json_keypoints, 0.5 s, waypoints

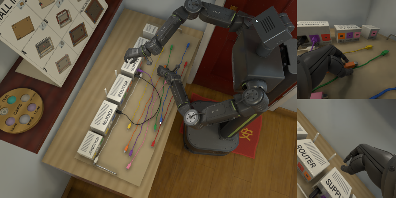R 692 -56 206, 26 0 -97, 97 0 26, 3, tips 13 28 104, 13 51 105, 5 37 62, -8 33 55, -18 33 50. L 476 -153 25, -21 -65 -73, -95 30 0, 13, tips 13 -22 104, 13 -57 105, 5 -36 62, -8 -34 56, -18 -33 50. Base. Camera 548 707 1397, 1 -41 -91, -100 -8 3
{"right": {"points": [661.8, -56.8, 321.8, 681.3, -56.5, 202.8, 703.6, -56.4, 208.7], "thumb": [12.6, 28.2, 104.1], "index": [13.3, 50.7, 105.1], "middle": [5.2, 36.8, 62.2], "ring": [-8.3, 33.5, 55.3], "little": [-18.2, 32.8, 50.2]}, "left": {"points": [500.9, -74.5, 112.4, 460.2, -147.8, 25.0, 491.4, -157.7, 24.9], "thumb": [12.5, -21.5, 104.2], "index": [12.8, -57.3, 105.1], "middle": [5.3, -36.4, 62.3], "ring": [-8.3, -33.5, 55.6], "little": [-18.1, -32.9, 49.6]}, "base": [0.0, 0.0, 0.000]}

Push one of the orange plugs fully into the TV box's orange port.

{"right": {"points": [661.8, -56.4, 321.7, 681.2, -56.1, 202.7, 703.9, -56.0, 208.6], "thumb": [13.0, 28.1, 104.1], "index": [13.3, 50.4, 105.2], "middle": [5.0, 36.9, 61.3], "ring": [-8.2, 33.6, 54.9], "little": [-17.3, 32.9, 49.7]}, "left": {"points": [499.9, -75.5, 109.7, 462.5, -149.8, 22.2, 487.5, -157.7, 22.2], "thumb": [12.5, -25.5, 104.2], "index": [12.8, -53.2, 105.1], "middle": [5.3, -36.5, 62.5], "ring": [-8.4, -34.1, 54.9], "little": [-17.7, -32.7, 49.2]}, "base": [0.1, 0.0, 0.000]}
